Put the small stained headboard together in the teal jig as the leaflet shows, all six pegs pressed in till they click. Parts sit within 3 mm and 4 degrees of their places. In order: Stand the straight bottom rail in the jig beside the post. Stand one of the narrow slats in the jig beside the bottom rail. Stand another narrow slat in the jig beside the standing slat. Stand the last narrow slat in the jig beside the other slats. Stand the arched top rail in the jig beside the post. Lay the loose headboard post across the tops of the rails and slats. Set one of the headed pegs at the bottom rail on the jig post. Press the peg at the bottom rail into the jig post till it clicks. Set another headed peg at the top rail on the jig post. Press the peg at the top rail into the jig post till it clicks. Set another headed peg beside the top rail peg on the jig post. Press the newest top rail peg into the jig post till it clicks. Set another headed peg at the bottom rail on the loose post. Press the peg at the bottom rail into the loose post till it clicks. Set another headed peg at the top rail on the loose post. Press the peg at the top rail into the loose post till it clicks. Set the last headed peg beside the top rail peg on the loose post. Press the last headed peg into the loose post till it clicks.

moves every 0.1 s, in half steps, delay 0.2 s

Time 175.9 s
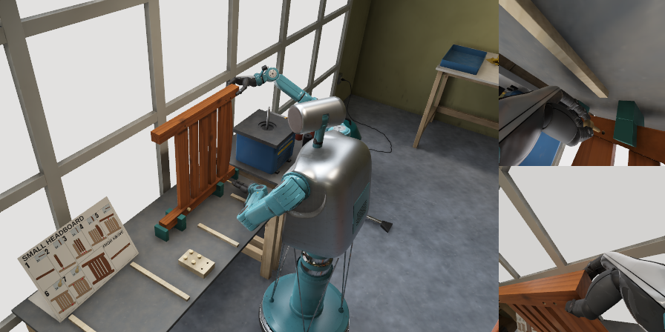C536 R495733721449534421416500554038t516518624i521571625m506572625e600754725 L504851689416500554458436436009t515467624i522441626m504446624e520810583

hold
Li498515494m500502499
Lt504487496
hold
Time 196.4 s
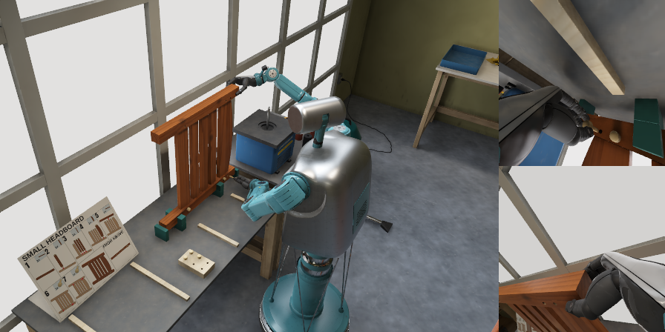C536 R495733721449534421416500554038t516518624i521571626m505571625e600754725 L505851699416499555458436435010t515467624i521441626m504444625e525805594

L490500508
L489500506
hold
Lt502483494i500515494
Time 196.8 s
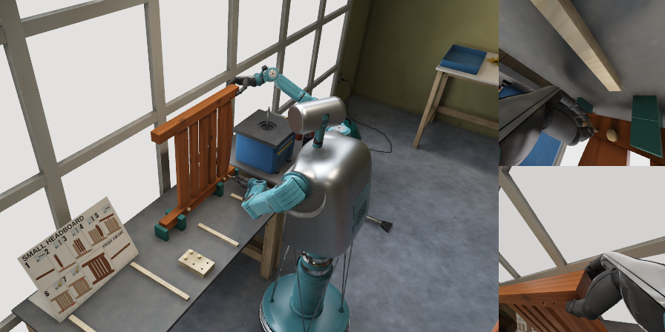C536 R495733721449534421416500554038t516518624i521571626m505571625e600754725 L503851701416499555458436435010t516467624i520441626m504444624e526804595

Rt504539487i498476492m500484494
hold
hold
L495500505t502482494
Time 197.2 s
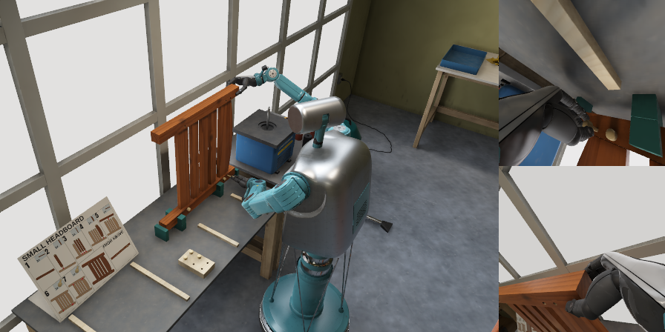C536 R495733721449534421416500554038t516518624i519571626m505571625e600754725 L502851701416499555458436435010t516467624i520441626m504444624e525804596

L490500508i500516493m500502499
L486500509
L486500509
L486498509t503480493i498516493m500503499
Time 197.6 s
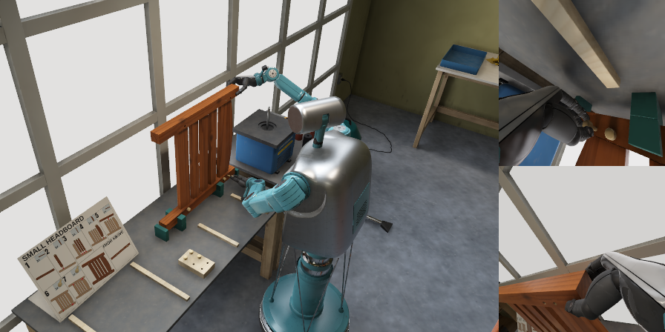C536 R495733721449534421416500554038t517518624i519571625m504571625e600754725 L501851702417499555458436436009t515467624i522442625m504444624e526803597

L484498510t504477491i497518492m500504498
Rt502539487 Lt505474490i497520491m500506498
L493500504t506473489i498521491
Lt506472488i501522490
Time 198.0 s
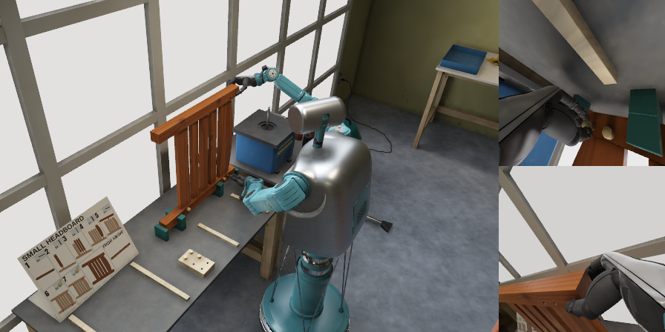C536 R495733721449534421416500554038t516518624i519571625m504571625e600754725 L499851703416499555458436436009t514467624i519441625m504444624e527801599

Lt504472489
L494498501t502474490i502522491m501504498
Lt501476490i499521491
Lt502478492i495519492m501502499
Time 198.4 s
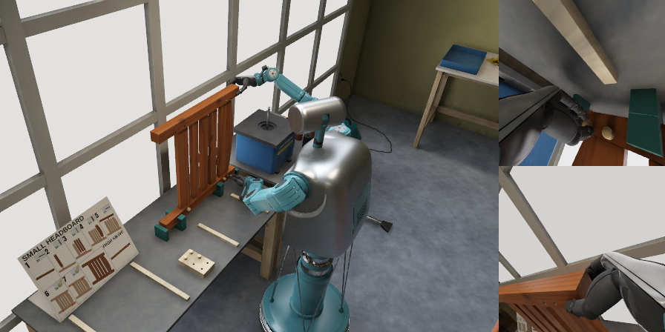C536 R495733721449534421416500554038t516518624i519571625m504571625e600754725 L499851703417499555458436435007t515466624i524442625m504446624e527801599

Lt504490497i496510496m500501499
L496500501t503501500i505504499m500500501
L498500498t502502500i504502499m500498500
Rt501539487i501476493 L502502498t501502500i501500499m500497500
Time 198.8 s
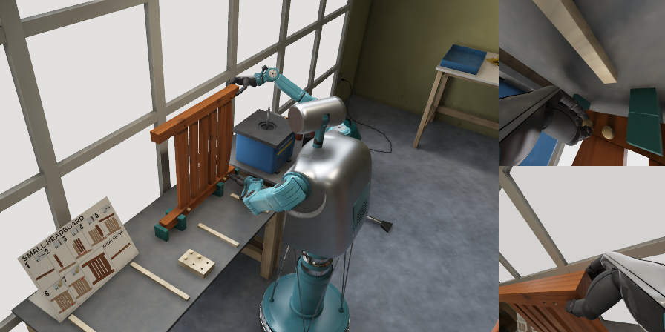C536 R495733721449534421416500554038t516518624i519571625m504571625e600754725 L499851703417499555458436436008t514466624i524440626m504446624e527801599

L505502495t501501500i501499500m500497500
L510502492t501502500i501498500m500497500
L514500491t501507500i500493500m500490501
L516500488t500506500i498494500
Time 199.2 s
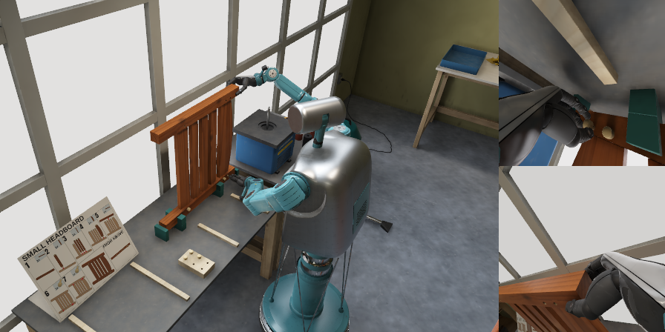C536 R495733721449534421416500554038t516518624i520571626m505571625e600754725 L500851702416499555458436436013t515469624i525439626m504443624e526802598

L516502488t500503500i497496500
L512504489i497499500
L507502494m500499500
Li499500500
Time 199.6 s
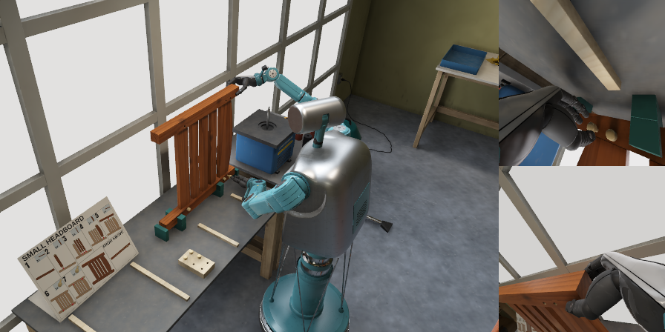C536 R495733721449534421416500554038t516518624i520571626m505571625e600754725 L503851700416499555458436436025t515474624i523433626m504434625e526804595

hold
L500500500
hold
Lt500498501i499503500m500502501
Lt500496501i499506500m500504501
L496500501t500495500i500506500m500505500
L497500503t500494500i500506500m500506500
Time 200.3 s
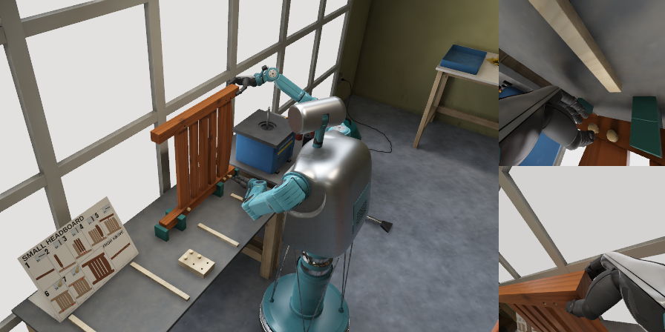C536 R495733721449534421416500554038t516518624i520571626m505571625e600754725 L504851700416499555458436436024t515473625i521434626m504434626e525805594

L497500503t500494500i500506500m500506500
L497500503t500495500i500506500m500506500
L495500503t500494500i500506500m500506500
L491500506t500494500i500507500m500506500
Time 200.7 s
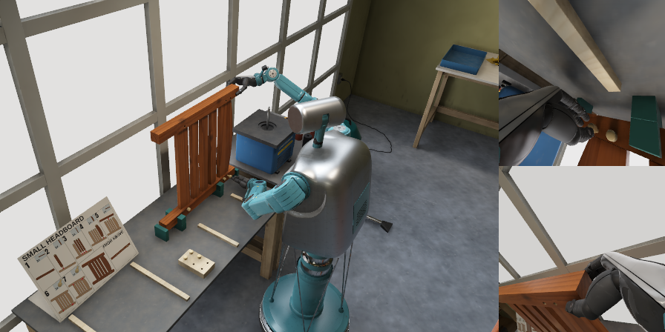C536 R495733721449534421416500554038t516518624i520571626m505571625e600754725 L503851700416499555458436436009t515466625i521442626m504442626e526804595

L486500509t500494499m500505499
L482500512t500497499i500503499m500502499
L478500513500500500500t501490497i499508497m500503499
L472500514t502477490i498516493m501507497
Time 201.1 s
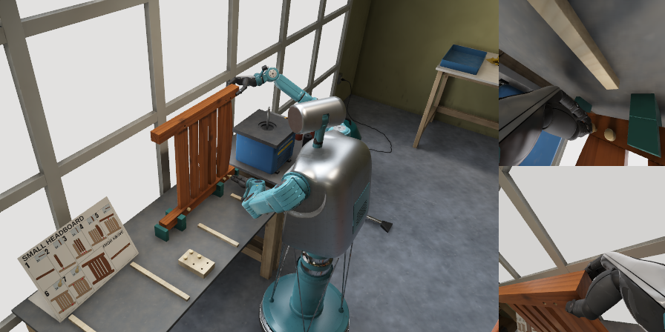C536 R495733721449534421416500554038t515518624i520571626m505571625e600754725 L501851701417499555458436436000t515460625i521448626m504449625e526803597

L470500515t502482493i499513495m501505498
L480500511
Lt502485494i495508496m500504499
Lt503483493i496511495m500504498
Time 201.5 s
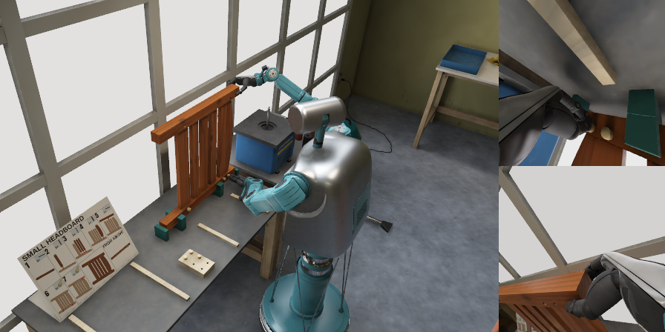C536 R495733721449534421416500554038t515518624i520571626m505571625e600754725 L498851703417499555458436435000t515456623i524452625m505452624e527801599

Lt503481492i497512494
Lm500504498
L500494500t504484493i500510495m500501499
L518494488t503500498i502497499m499490501
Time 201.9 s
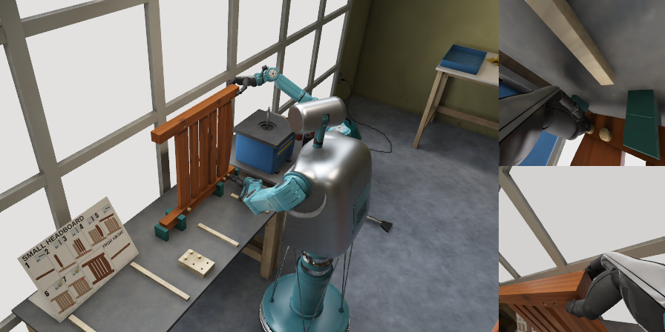C536 R495733721449534421416500554038t515518624i520571626m505571625e600754725 L498852703417500555458436436000t513457624i519450625m505453623e527801599

L530496467503496497500t502519501i503480501m500481502
L531496444508488488500t502526501i502476500m500477502
L516492431510480481500m500484501e474534436
L495488431514476479500i500490500m500489500e467520442
